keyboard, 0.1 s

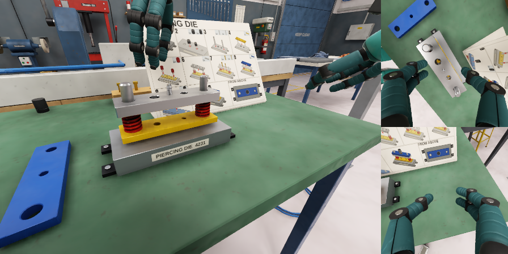R 289 76 347, -21 69 69, 96 1 28, 44, tips 0 -31 146, 12 30 147, -12 30 147. L -60 18 306, -18 98 2, 13 1 99, 65, tips 0 42 145, 12 -41 147, -12 -41 147. Base. Head 5 28. Camera 1049, 0 47 89, 100 0 0

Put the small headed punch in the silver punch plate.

L> a5 r2 w2 i1 e6 j2
